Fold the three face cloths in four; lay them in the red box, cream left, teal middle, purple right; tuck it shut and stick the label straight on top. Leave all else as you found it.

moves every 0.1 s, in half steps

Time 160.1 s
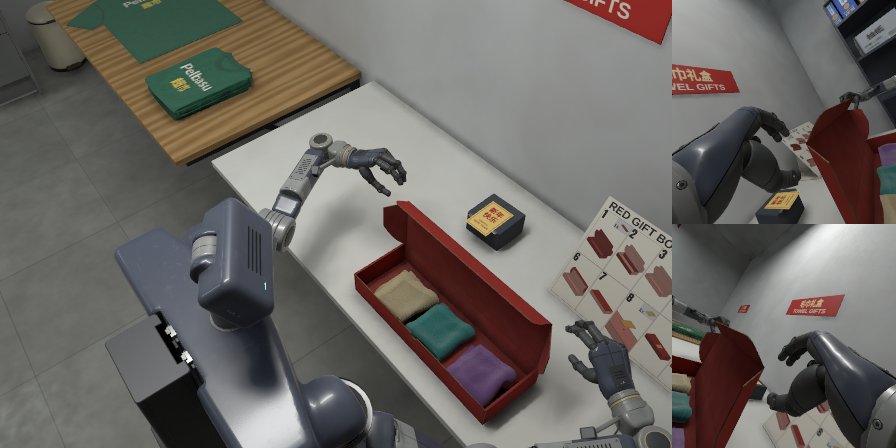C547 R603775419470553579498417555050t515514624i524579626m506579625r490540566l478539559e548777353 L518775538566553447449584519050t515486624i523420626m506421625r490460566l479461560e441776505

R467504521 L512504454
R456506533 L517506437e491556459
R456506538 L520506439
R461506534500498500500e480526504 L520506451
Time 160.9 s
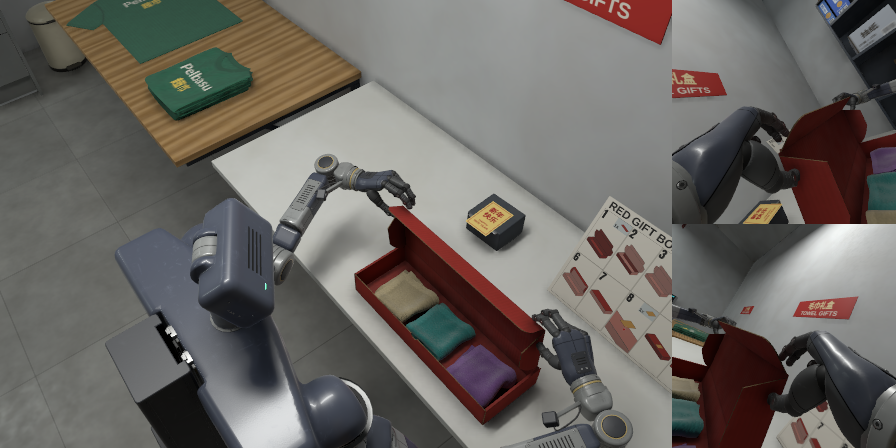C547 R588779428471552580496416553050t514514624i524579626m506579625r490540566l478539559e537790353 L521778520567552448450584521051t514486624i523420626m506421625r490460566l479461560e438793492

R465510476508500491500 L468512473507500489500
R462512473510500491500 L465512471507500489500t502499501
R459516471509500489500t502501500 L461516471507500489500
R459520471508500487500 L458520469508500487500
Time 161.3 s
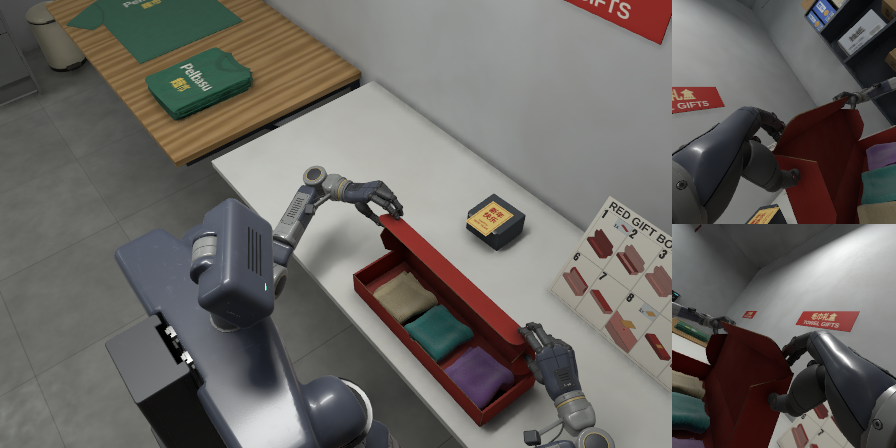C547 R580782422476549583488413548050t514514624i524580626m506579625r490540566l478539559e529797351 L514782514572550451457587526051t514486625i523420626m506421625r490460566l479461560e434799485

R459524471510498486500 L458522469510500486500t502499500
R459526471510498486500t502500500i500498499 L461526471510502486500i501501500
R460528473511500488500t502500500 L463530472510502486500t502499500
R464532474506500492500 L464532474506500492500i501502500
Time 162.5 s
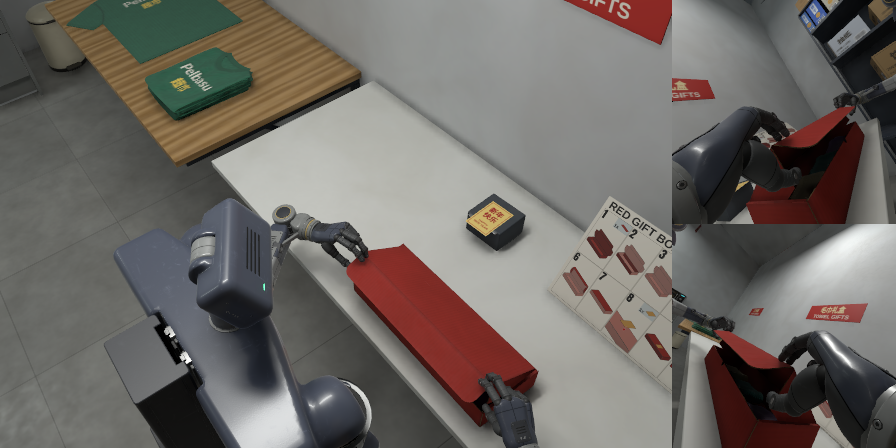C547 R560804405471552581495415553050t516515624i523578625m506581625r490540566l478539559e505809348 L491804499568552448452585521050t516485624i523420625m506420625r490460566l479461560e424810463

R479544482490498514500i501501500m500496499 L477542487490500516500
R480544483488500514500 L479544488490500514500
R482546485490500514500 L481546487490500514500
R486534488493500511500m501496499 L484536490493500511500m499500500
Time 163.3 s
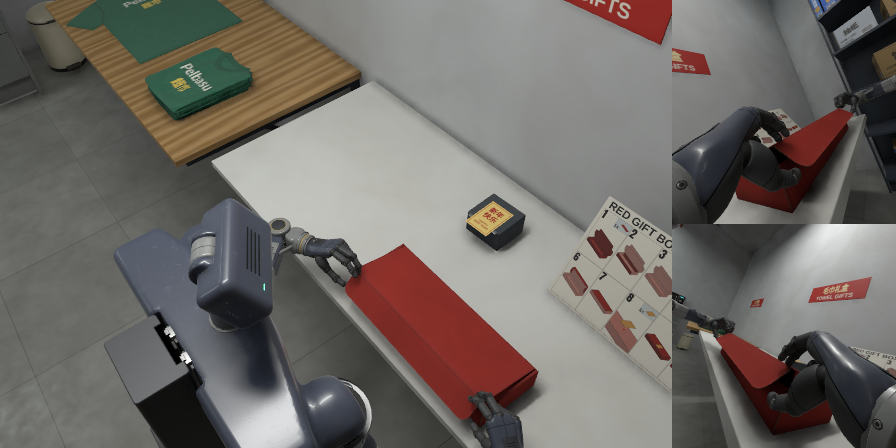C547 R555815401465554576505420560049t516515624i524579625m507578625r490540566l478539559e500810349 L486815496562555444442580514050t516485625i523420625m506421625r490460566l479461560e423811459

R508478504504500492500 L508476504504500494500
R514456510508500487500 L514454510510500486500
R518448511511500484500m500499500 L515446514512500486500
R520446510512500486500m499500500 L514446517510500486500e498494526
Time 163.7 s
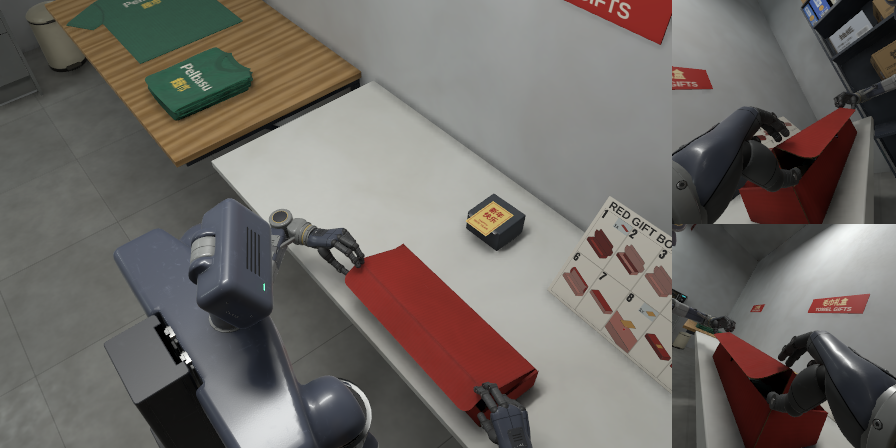C547 R559806403470553579497416554048t516515624i524579625m507577625r490540566l478539559e503810349 L489806499566553448449584520050t516485625i523420625m506421625r490460566l479461560e424810461

R526442508511500484500m500501500 L516442522511500484500
R530438507513500481500 L516440529513500481500
R537438505513500483500m500502500 L515438533511500482500
R546440504511500488500e553476487 L518440541508500487500
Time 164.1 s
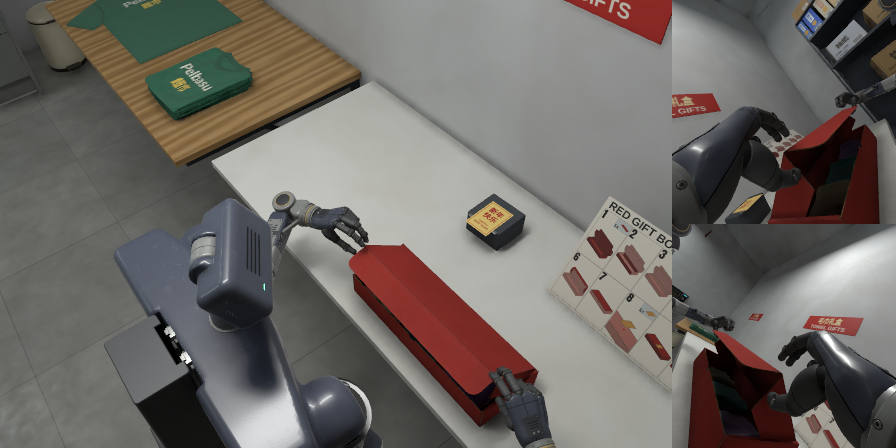C547 R567792405476549584486413547049t515515624i524579625m506579625r490540566l478539559e511807348 L493792506573549452460587527050t516485625i523420625m506421625r490460566l479461560e425808470

R561442507e567466486 L527442556506500492500
R577442510e582454492 L534442571
R589448515e589442500 L539448580
R587458514e583438504 L539458580
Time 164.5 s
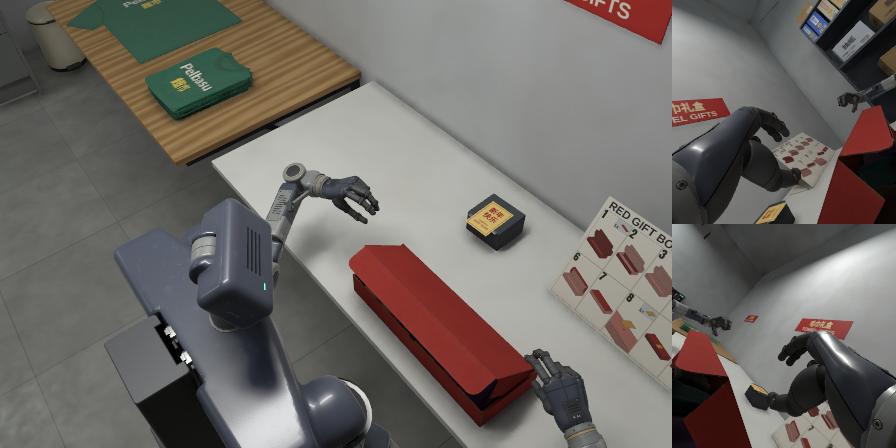C547 R585781408476548585485412545049t515515624i524579625m506579625r490540566l478539559e529797346 L502780523574548452462588529050t516485625i523420625m506421625r490460566l479461560e430799486

R551474508 L522474548
R513490502 L504490513
R497496497501502497500
R494498496
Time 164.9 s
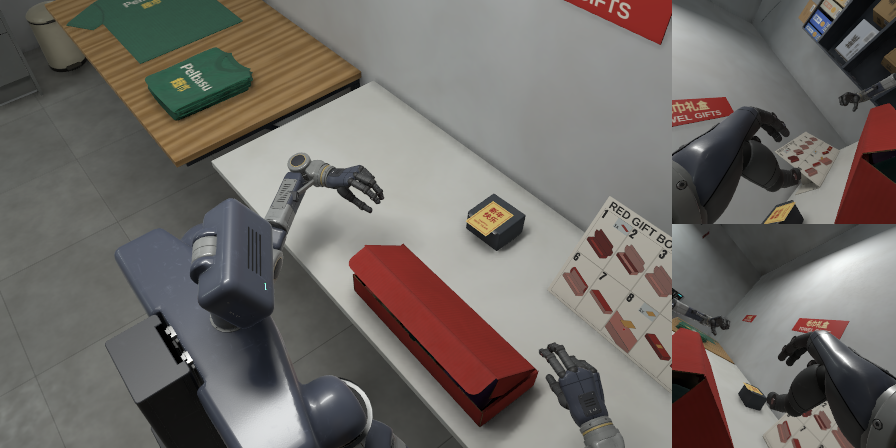C547 R590778409477548585484412545049t515515624i524579625m506579625r490540566l478539559e535791346 L504778526574548452462588529050t516485625i523420625m506421625r490460566l479461560e432794493

hold
hold
R500502500 L500502500
R500502500 L499502498
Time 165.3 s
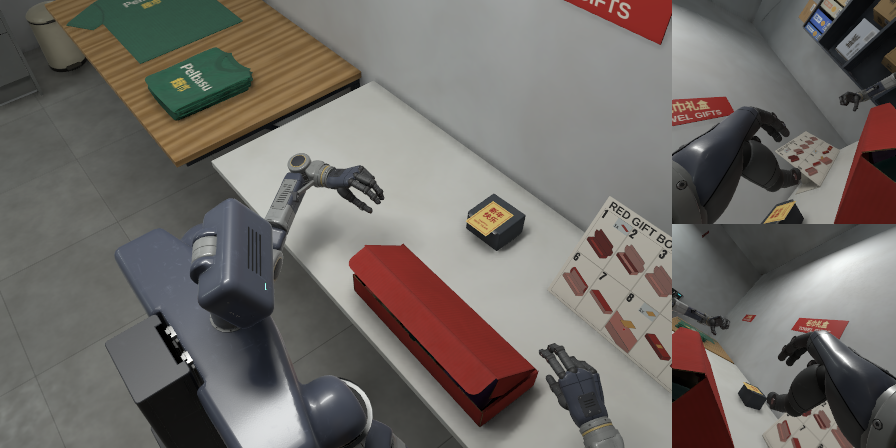C547 R590779409477548585484412545049t515515624i524579625m506579625r490540566l478539559e535792346 L504779527574548453462588529050t516485625i523420625m506421625r490460566l479461560e432794492

R497500499
L497500499
hold
hold
R477494501486512502500 L513498502509500516500
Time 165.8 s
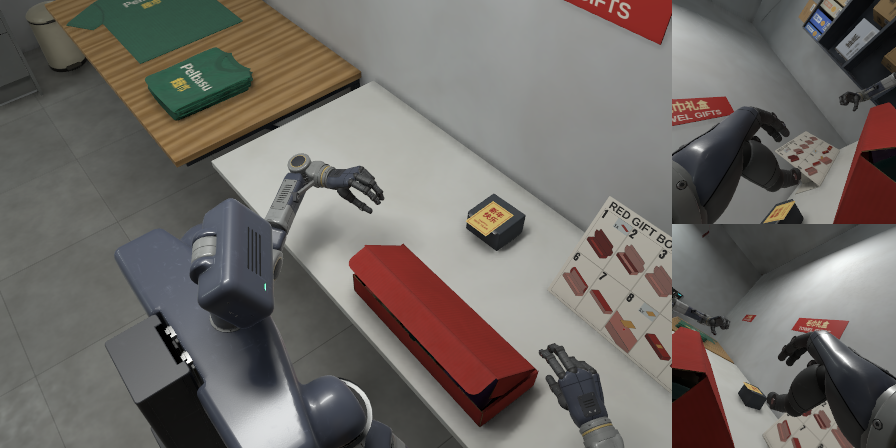C547 R589779409478549584485413547049t515515624i524579625m506579625r490540566l478539559e535792346 L504779527573549453460587529050t516485625i523420625m506421625r490460566l479461560e432794492

R453486503472526505500 L527498506519500532500
R441482507466532505500 L533500506525500538500
R438482510464534506500 L537502505526498540500
R437482514462534506500 L542504501526498542500
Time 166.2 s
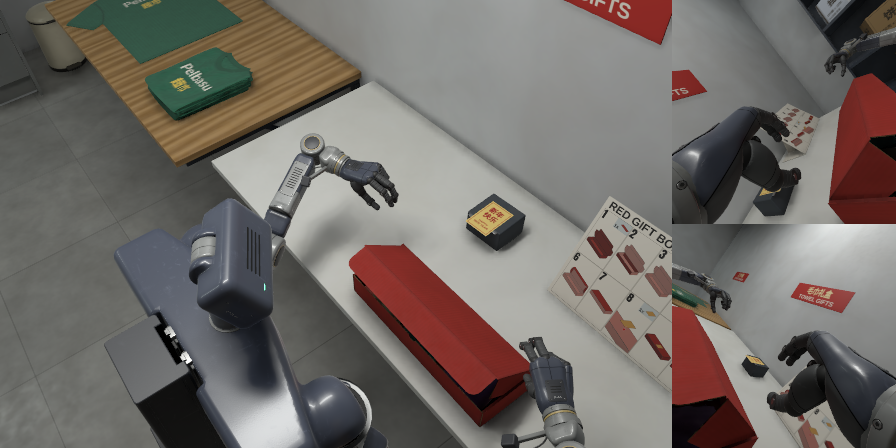C547 R577777410495570571504429570049t515515624i524579625m506579625r490540566l478539559e521801343 L512781529554576465437565543050t516485625i523420625m506421625r490460566l479461560e434787499

R439484518462534506500 L547506495528500541500
R438486522462534506500 L551510488528500541500
R435488528462534506500 L551514483528500541500
R432488535460534507500 L557518475526500542500e537456517
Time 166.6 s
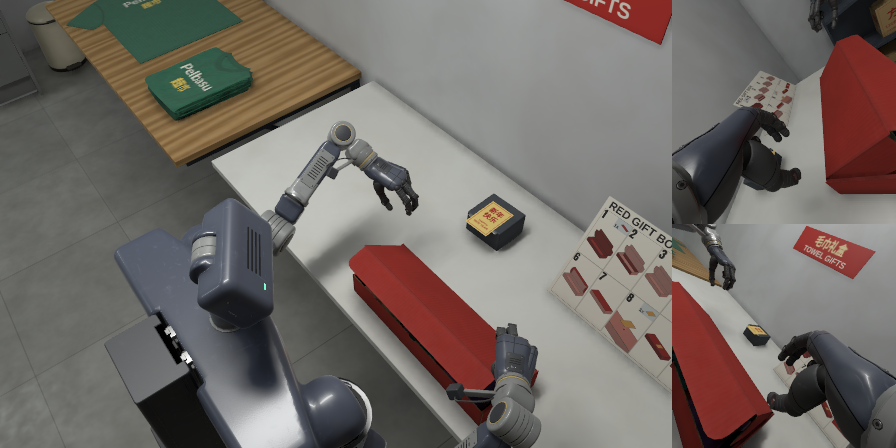C547 R564775415507588547527453584049t515515624i524579625m506579625r490540566l478539559e517803343 L522784527526595484422531554050t516485625i523420625m506421625r490460566l479461560e440778504

R425490541460534507500 L565522466526500540500
R420492552462530506500 L574530455524500534500
R415494562465524507500 L584538443519500527500
R419500569471516509500e586436571 L585542432512502517500
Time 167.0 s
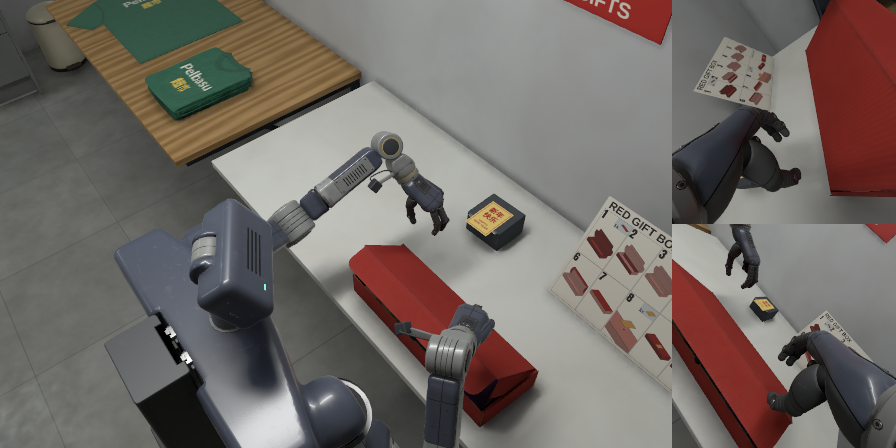C547 R546774427510598518546480586049t515515624i524579625m506579625r490540566l478539559e532795349 L539792517501600499418501557050t516485625i523420625m506421625r490460566l479461560e453770504

R429508574480508509500e560448579 L578542424504506505500
R439518577485504507500e532466578 L570538418500508500500
R447526576489500506500 L566536413499512498500
R457532575491500505500 L563538410501514497500
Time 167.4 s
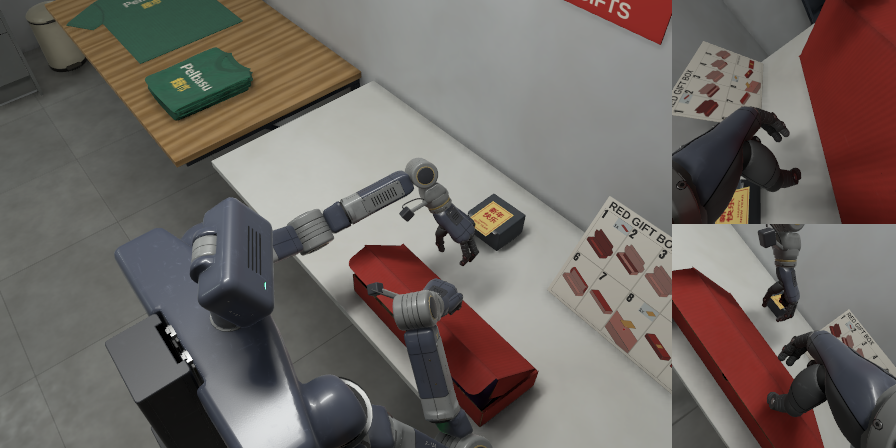C547 R534779444505600507549492587049t515515624i524579625m506579625r490540566l478539559e541786366 L555801498500600500423500563050t516485625i523420625m506421625r490460566l479461560e465770496

R463538573494500506500 L559542409501516497500
R471540558 L545544418499514498500
R481540538499500503500 L525546435499508498500
R489536518 L506546454500504500500
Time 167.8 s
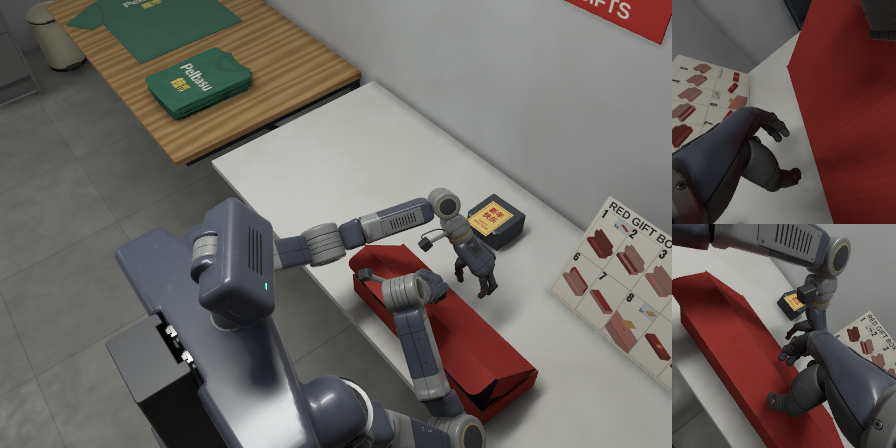C547 R528788455502600503549496587049t515515624i524579625m506579625r490540566l478539559e539787375 L564812482500600500428500570050t516485625i523420625m506421625r490460566l479461560e473771488

R494528506500500500500 L493540471
R496524499 L489534478e487520498
R497522497 L486534483499500498500
R499516496 L490526489
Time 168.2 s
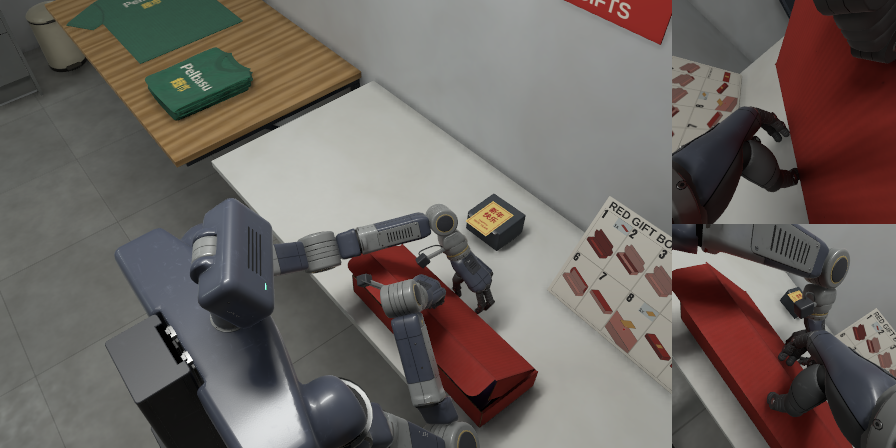C547 R528793455502600503550496587049t515515624i524579625m506579625r490540566l478539559e536790373 L562820478500600500429500570050t515485625i523420625m506421625r490460566l479461560e470777486

Lt500501500
R497500499
Rt499500500 L497498499
hold
Ri499500500
Lt501500500
L496496499
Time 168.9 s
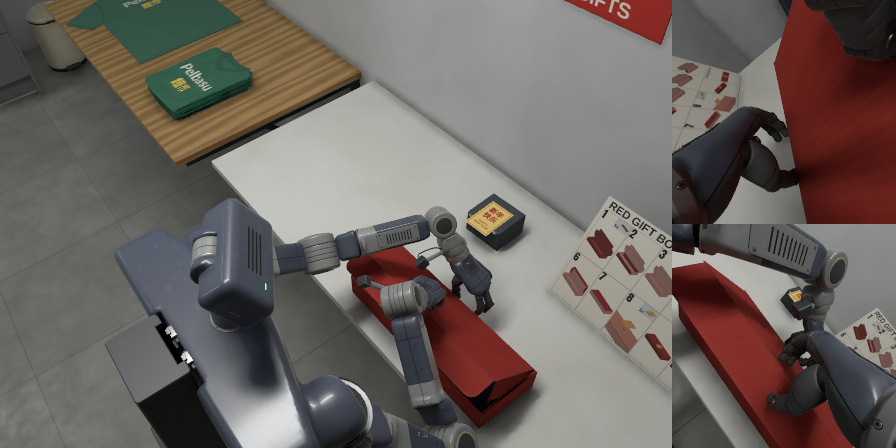C547 R528794455502600503549496587050t515514624i523579625m506579625r490540566l478539559e535791372 L561821478500600500429500570050t515486625i523420625m506421625r490460566l479461560e470778486

hold
hold
Ri501500500e504496494
R499502496509500495500
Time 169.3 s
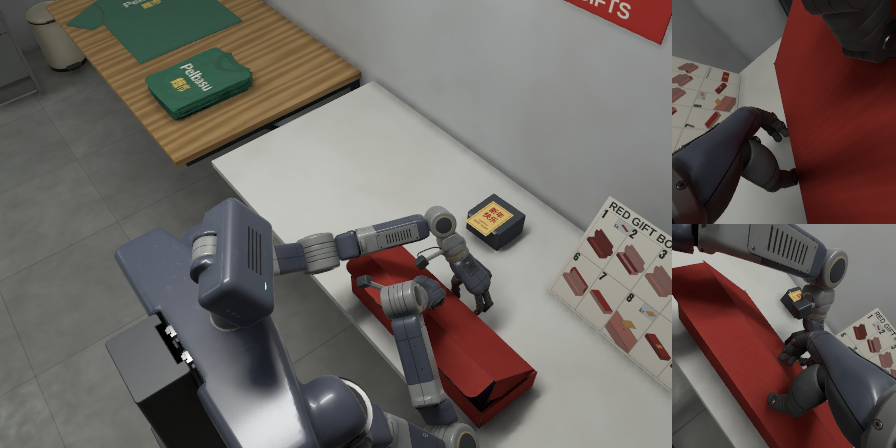C547 R528794455503600504549495587050t515514624i524579625m506579625r490540566l478539559e536790372 L561821478500600500429500570050t515485625i523420625m506421625r490460566l479461560e469778486

R498506494516500491500
R496510495520500489500 Lt501501500
R499510496520500489500
R499510496520500489500
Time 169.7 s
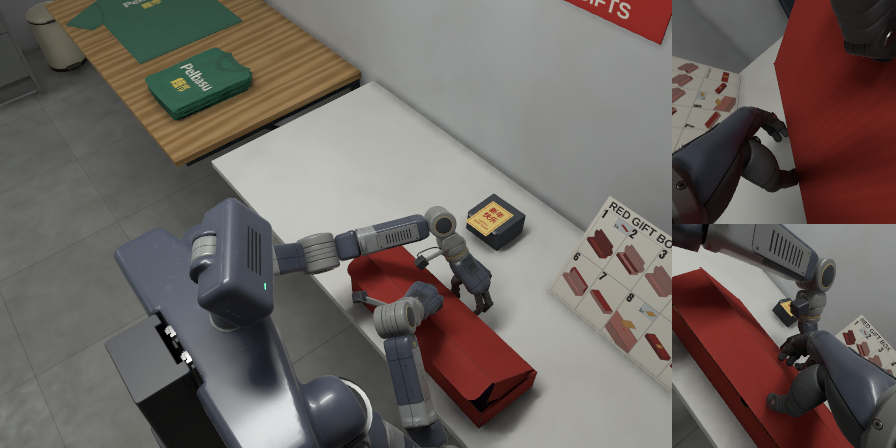C547 R528796455510598518548479585051t515513624i524579625m506579625r490540566l478539559e530797364 L561821478500600500429500570050t514486624i523420625m506421625r490460566l479461560e469778486

R501512497519500487500
R504514501521500487500
R507518502520500489500t500503500e445532453 Lt502501500
R509520503516500491500 Lt502501499
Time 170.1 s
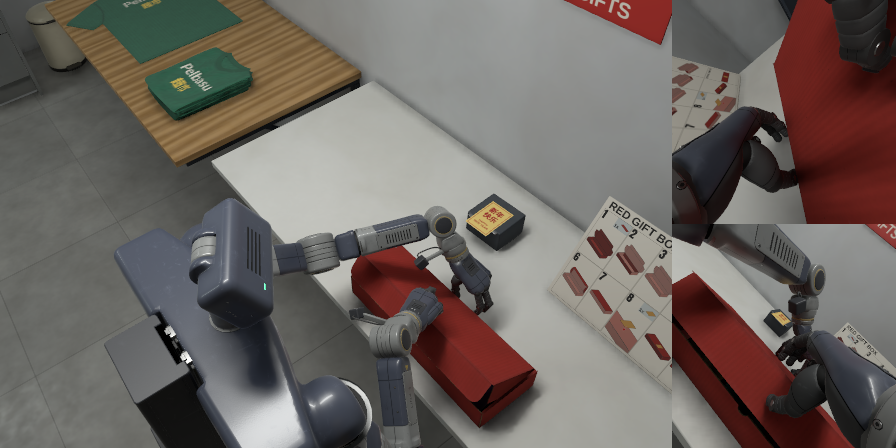C547 R529799455518593532546463581053t516511624i524579625m506579625r490540566l478539559e518804354 L561821478500600500429500570051t514486624i523420625m506421625r490460566l479461560e470778486

R511522507512498492500t499505500
R511522509509498495500 Lt503500500
R510526505505500496500t499506500
R505534496507500496500t498507500e449514473 Lt505500501
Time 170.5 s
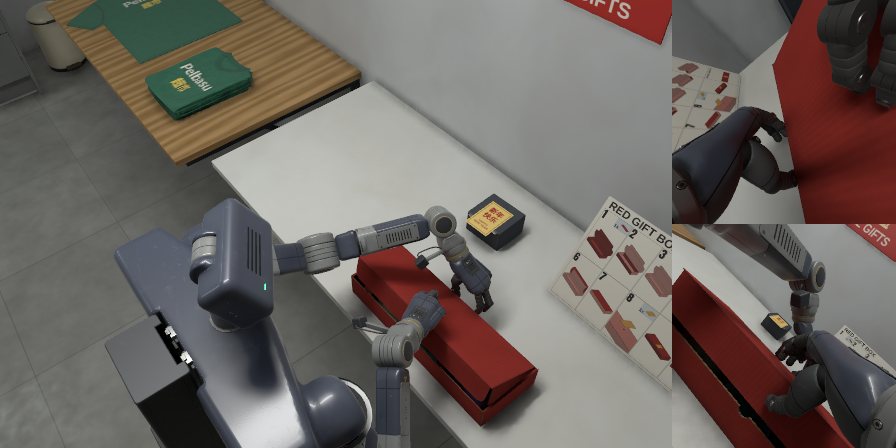C547 R531804457521590538544457579053t516511624i524579625m506579625r490540566l478539559e509808349 L561821478501600500429500570051t513486624i523420625m506421625r490460566l479461560e470778486

R501530496514500491500t498508500e432514466
R496522495518502490500 L496498495t506500500i501500500
R494524494518502490500t497509500 Lt506499500
R492530490516500491500 Lt507499500i501501500
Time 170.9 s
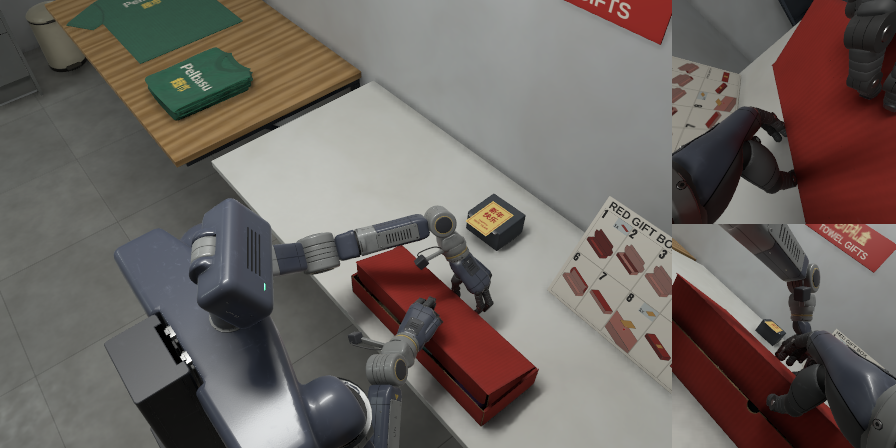C547 R530808456528583548541444572051t514513625i524579625m506579625r490540566l478539559e501808340 L561821478501600500429500570051t513486624i523420625m506421625r490460566l479461560e470778486

R490530489514498491500
R493520492509500495500t499508499
R497510497504500499500t500506499 Lt507499501
Rt500504499
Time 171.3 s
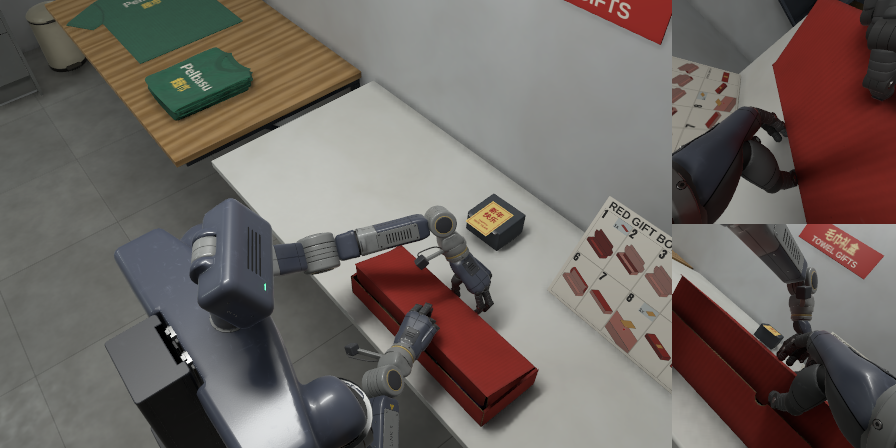C547 R529811455530579553539439569047t514517624i524579625m506579625r490540566l478539559e501806333 L561821478501600500429500570051t514487624i524421626m506421625r490460566l479461560e470778486

hold
R502502499498500501500t500503500 Lt507498500
R501498502490500503500t500502500
R499494503484502508500t500502500 Lt507497500
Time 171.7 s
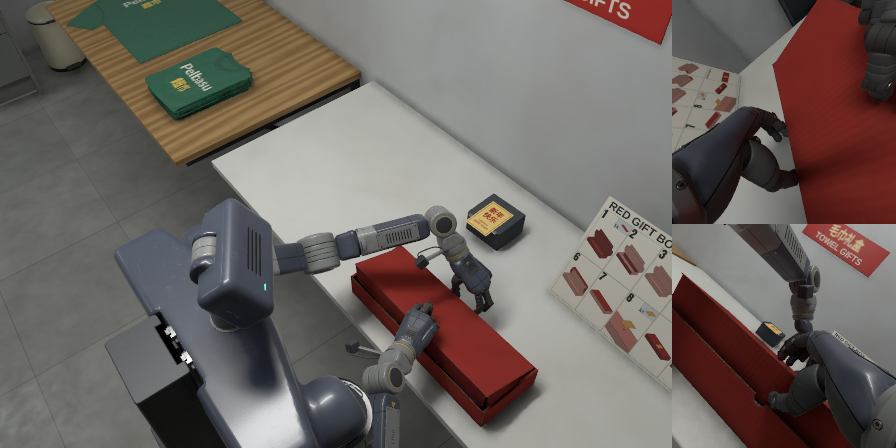C547 R529810455528582550540443572049t514515624i524579625m506579625r490540566l478539559e502806335 L561820478500600500429500570050t515486625i524421626m506421625r490460566l479461560e470778486

R499494503480500511500
R497498503480500511500t501503500e465522554
R497500503484500509500
R499500503486500509500e456516550
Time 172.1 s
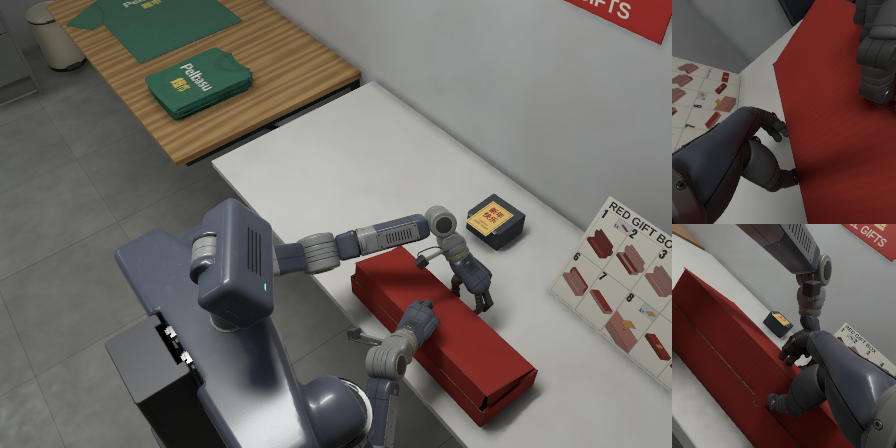C547 R529809456522590539544455578052t515513625i524580625m506579625r490540566l478539559e496811345 L561820478500600500429500570050t515486625i524421626m506421625r490460566l479461560e470778486

R498500501487500506500e457512550 Lt506498499
R495510497484498508500e502504531
R494514496480498511500t500506499
R499510498481500513500i499499500 L499498496
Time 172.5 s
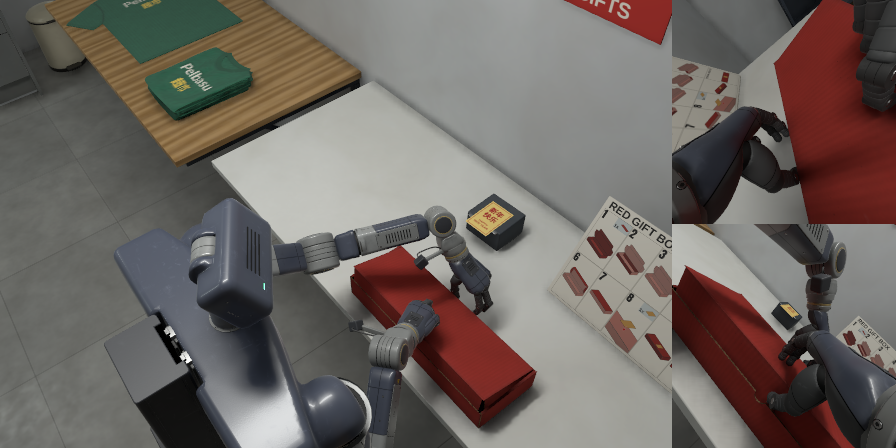C547 R528811455516595528546468583049t516515624i524580625m506580625r490540566l478539559e497811352 L561821478500600500429500570049t517485624i524421626m506421625r490460566l479461560e470778486

R502510499479500513500i499498501 Lt504499500
R500514500477500512500t499503500 Lt503499500
R498518501478500511500
R497522499480500511500 Lt502500501
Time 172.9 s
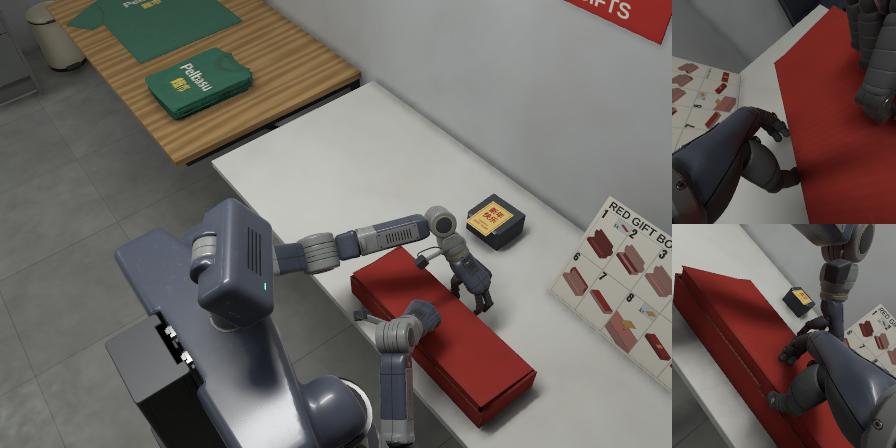C547 R527814455507599514548484586048t516516624i523579626m506580625r490540566l478539559e513807357 L561821478500600500429500570049t518485624i524421626m506421625r490460566l479461560e470778486

R499526498482500508500t498502500i500499500 Lt501500501
R499520498487500506500
R499510498
Rt499500500 Lt501500500
Ri500498499 Lt501500500
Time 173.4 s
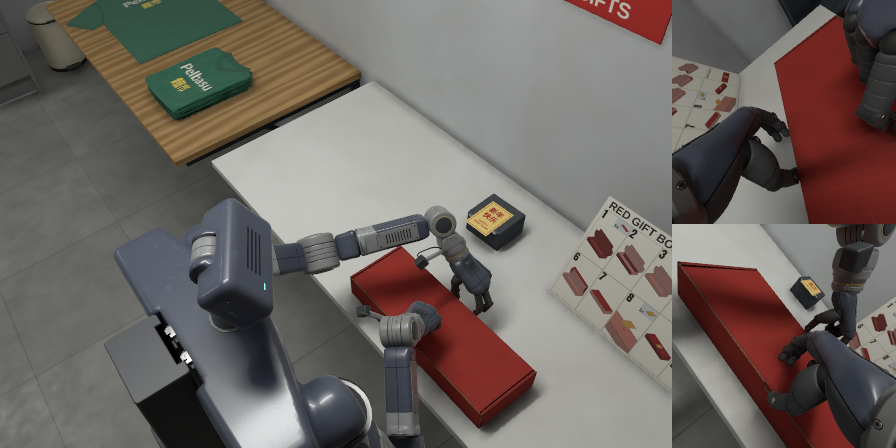C547 R527817455504600507549492587048t515516624i523580626m506580625r490540566l478539559e517805359 L561820478500600500429500570049t517485625i524421626m506421625r490460566l479461560e470778486

Lt500501500
R499478498i500491499m500492500 L500472500t499492500i500509500m500509500
R499430498i500488500m500489500 L503426501t499497500i499502500m500502500
R503404497500500500500i500493500m500492500 L506396513501494497500t500486498i499506499m500506498r500500498l500500498
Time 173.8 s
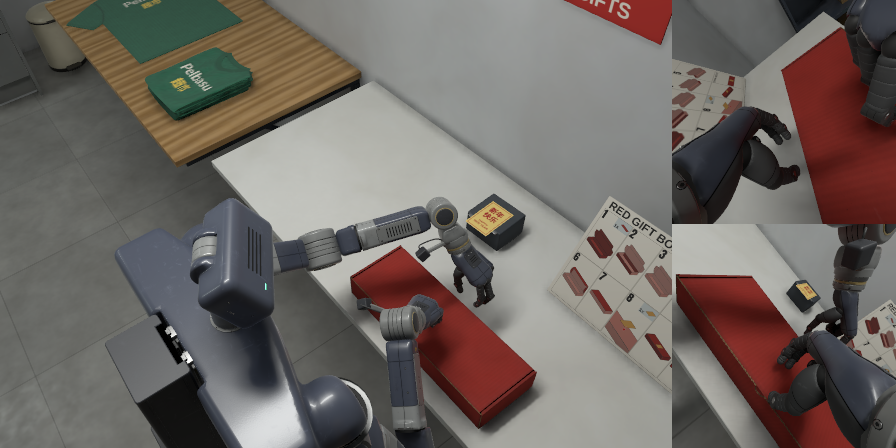C547 R528807454504600507549492587039t514516624i523570625m506571625r490540566l478539559e522803362 L562810478501600500428500570040t516481625i524426626m506425626r490460566l479461560e471775487

R510414491500502500500t501514498m500498499r500500499l501500499e557458534 L507394529500484494500t501475493i499512497m500511496r500500497l500500497
R519440481t501503500i500498500m500498500r500500501l501500500 L502412544499472490500t499498500i500504500m500503500r500500501l500500501
R530466475501502497500t500504500m500497500 L493440551499460484500t499502502i500502501m500502502r500500502l500500502
R537482471501504497500t500501501m500497501r500500501 L490464552500454481500t499507502m500498501r500500502l500500502
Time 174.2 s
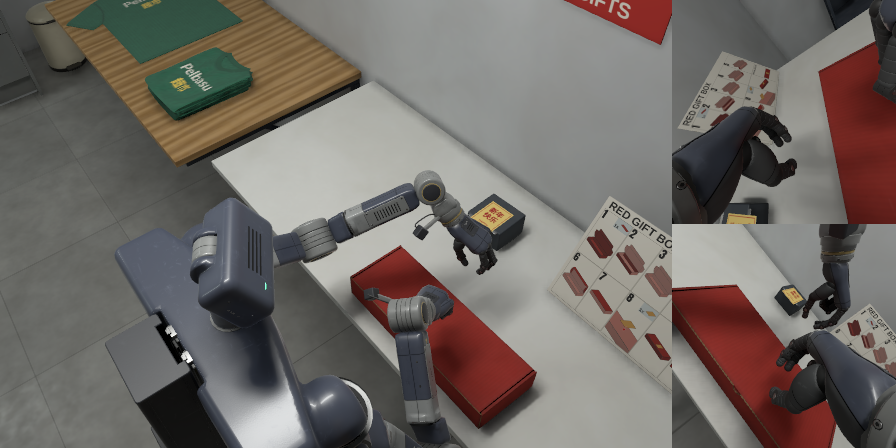C547 R533796450505600507550491586031t515522624i523568625m506568625r490540566l479539559e530797366 L563793488510599501414509550027t515473624i523431625m506430625r490460566l479461560e467773492

R537488471502504499500 L487476551500452481500t501488497i500506499m500506498r500500498l500500498
R539492470502502499500t500501500 L486482547498450480500t500497500i500502500m500502500r500500499l501500500e454536509
R537494471502502499500t501512497i499493499m500493498r500500498l500500499 L487488544498450480500t501492499i500504499m500504500r500500498l501500498
R537496471502504499500t500502500i501500500m501500500r500500499l500499500 L487490544500452481500t499508502i500498501m500499502r500500502l500500501
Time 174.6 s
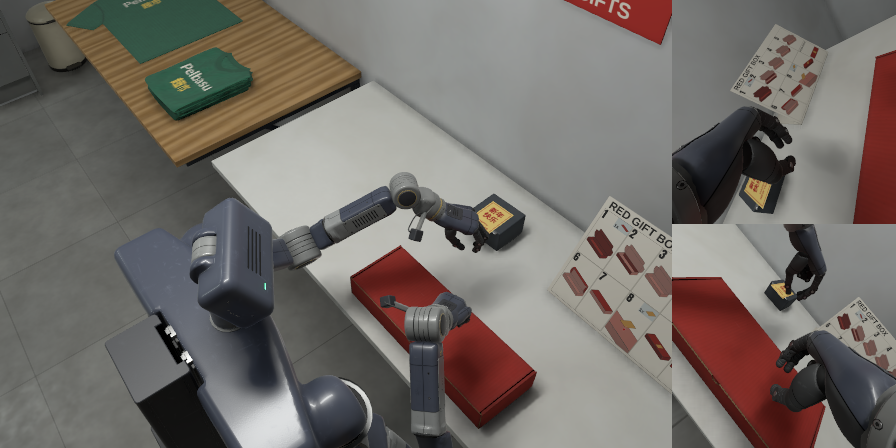C547 R542794444505600509552490585020t516529623i523564625m506564625r490540566l479539559e529798360 L561790499524597507404523514016t516466623i523435625m506434624r490460564l479461558e457781494

R535496472501504497500t500506499i500498500m500497499l500500499 L487492542500452481500l500500501
R535496472503502497500t499496502i501504501m500504501r500500501l500500501 L485494543500450481500
R537496471504502499500 L485494543499450479500
R537498471502504499500t500497501i500502500e498500475 L485494545499452479500
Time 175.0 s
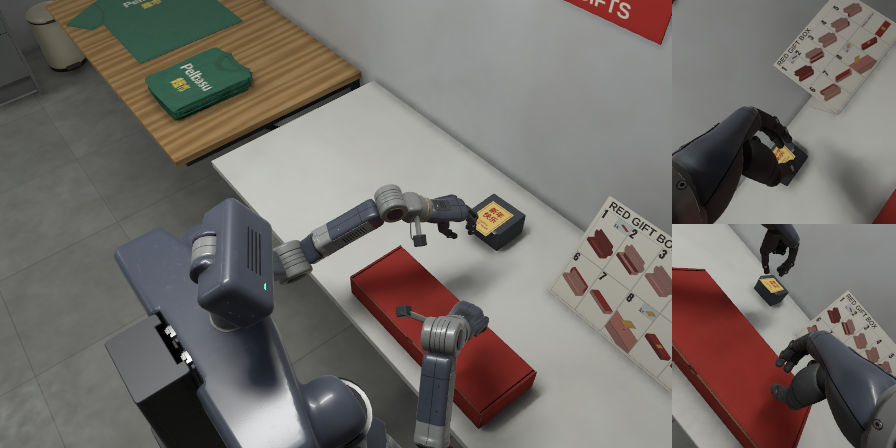C547 R551794438506599510554488583025t515527625i524567626m506567625r490540566l479539560e527799355 L558788510534592517410538478025t515473624i523433626m506433626r490460566l479461560e451790490

R537498471501504497500m500501500 L485496545500452481500
R539498470 L485498545500450481500
R541500470502502499500 L486500547500450481500
R532500477502504499500 L489500537499462485500
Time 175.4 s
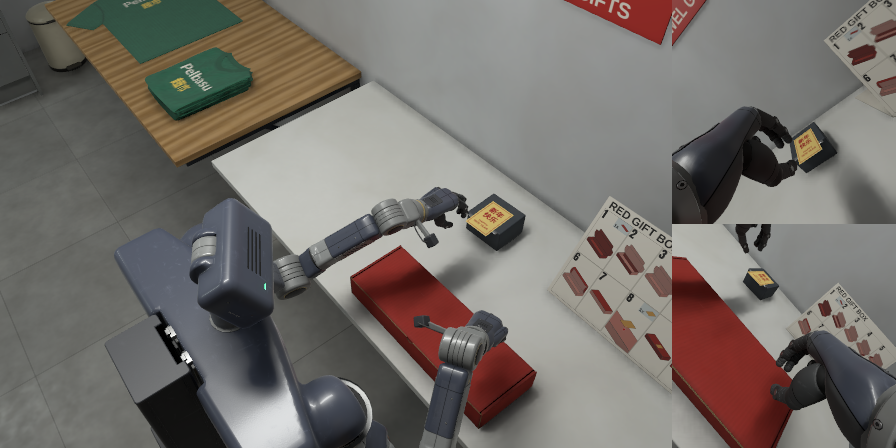C547 R560794432507599512556486582025t515527625i524567625m506568625r490540566l479539560e526799350 L556788521539587530430549448025t515473624i523433626m506433626r490460566l479461560e450795483

R513498489 L493498517500482494500
hold
L497500499
hold
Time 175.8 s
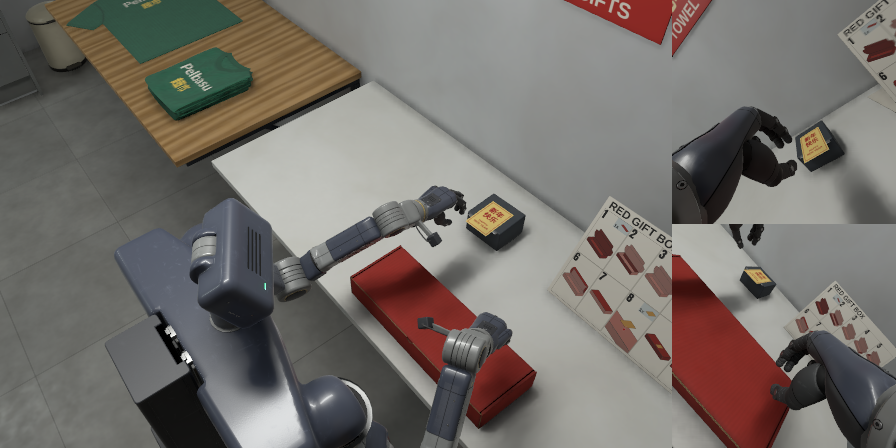C547 R560793431508599512556486581025t515527625i524567625m506568625r490540566l479539560e526799349 L555788522538587532433550445025t515473624i523433626m506433626r490460566l479461560e450796481

hold
hold
L499500498
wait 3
Le504502494
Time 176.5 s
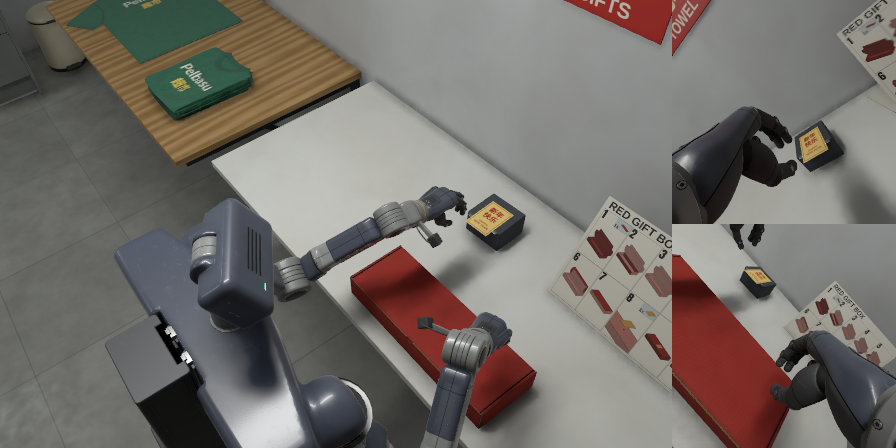C547 R560793431508599511556486581025t515527625i524567625m506568625r490540566l479539560e526799349 L555788522538587532433550445025t515473624i523433626m506433626r490460566l479461560e450796481

Le515510474
Le522514457
Le524514452
Le524510452
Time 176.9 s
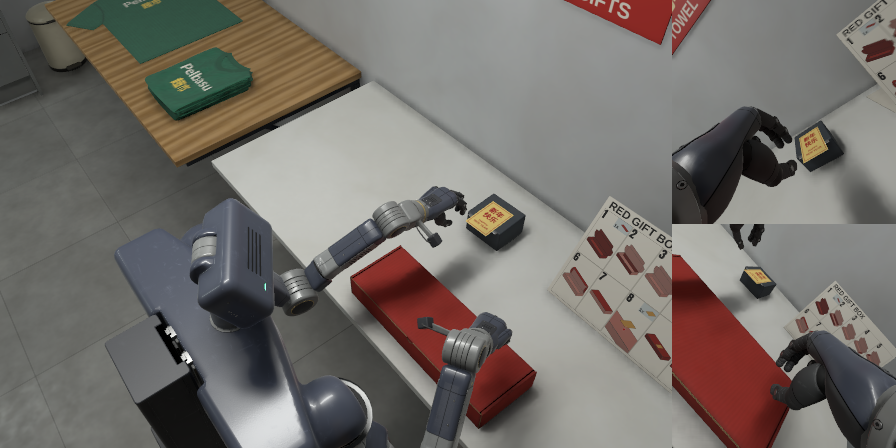C547 R560793431508599511556486581025t515527625i524567625m506568625r490540566l479539560e526799349 L555788522538587531433550445025t515473624i523433626m506433626r490460566l479461560e454799473

L498498501e523506455
R497500499 Le524504456
R497500499 Le525502456
Le525500454
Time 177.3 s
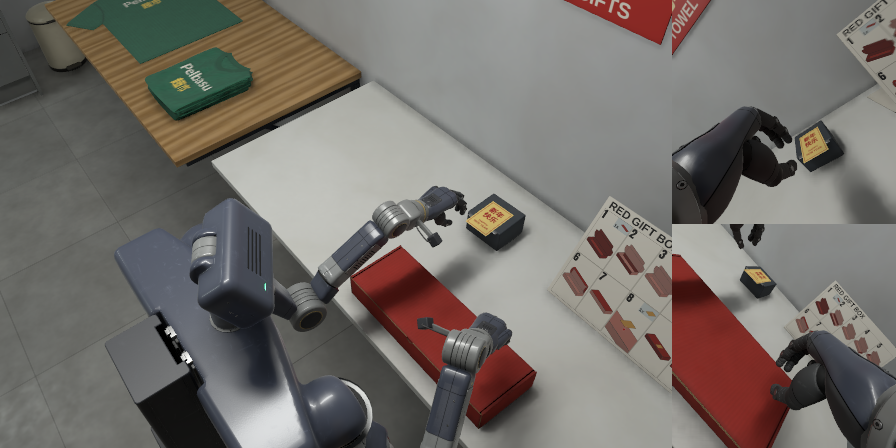C547 R560794431508599511556486581025t515527625i524567625m506568625r490540566l479539560e526799349 L556788522538587531433550445025t515473624i523433626m506433626r490460566l479461560e459800463

Le525496456
Le525494456
L496498501e527492455
Le527488455
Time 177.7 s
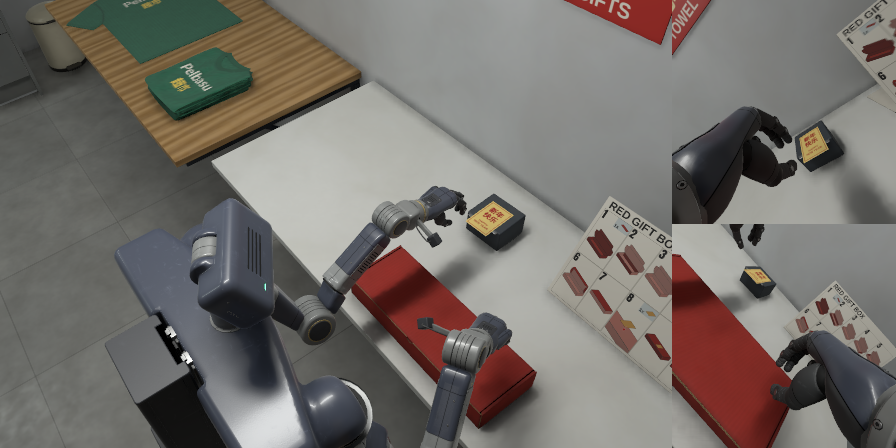C547 R560794431508599511556486581025t515527625i524567625m506568625r490540566l479539560e526799349 L555788522539587531433550445025t515473624i523433626m506433626r490460566l479461560e465799453

Le527484455
Le529480455
Le531478454
Le532474456
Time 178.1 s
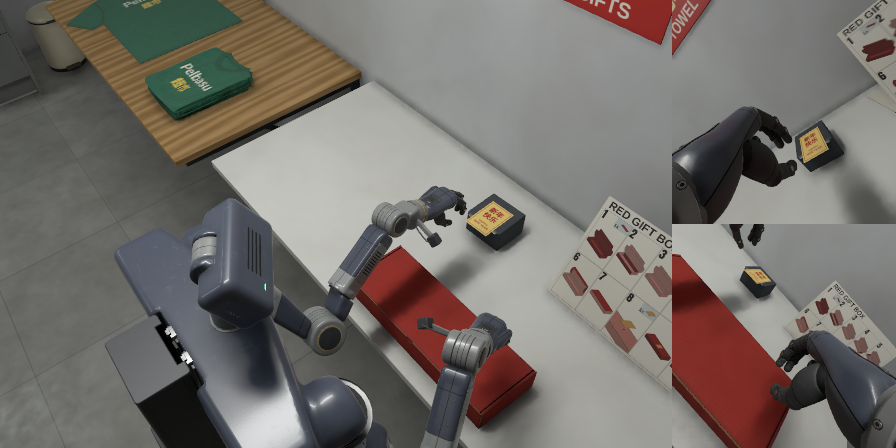C547 R560794431508599511556486581025t515527625i524567625m506568625r490540566l479539560e526799349 L556788522539587531433550446025t515473624i523433626m506433626r490460566l479461560e471795443

Le532468456
Le532464456
Le532458458
L496500501e533454460
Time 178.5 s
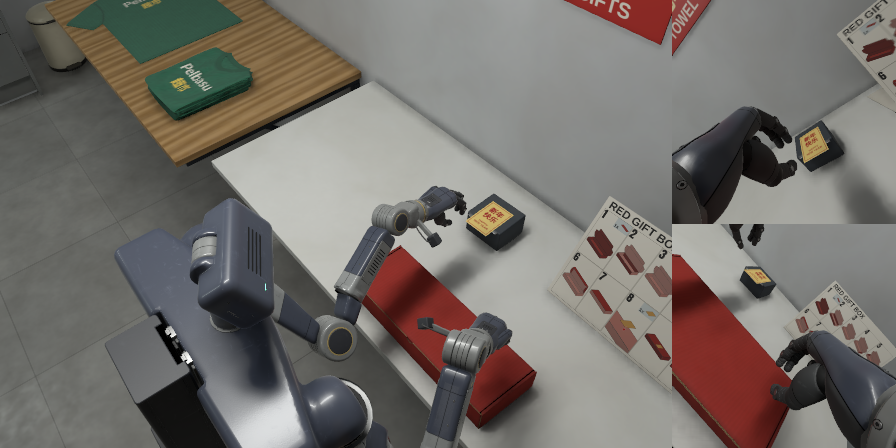C547 R560793431508599512556486581025t515527625i524567625m506568625r490540566l479539560e526799349 L556788522539587531433550446025t515473624i523433626m506433626r490460566l479461560e478787433

Le534448462
L498498501500498500500e532444464
L498498501e532440469
Le529438474
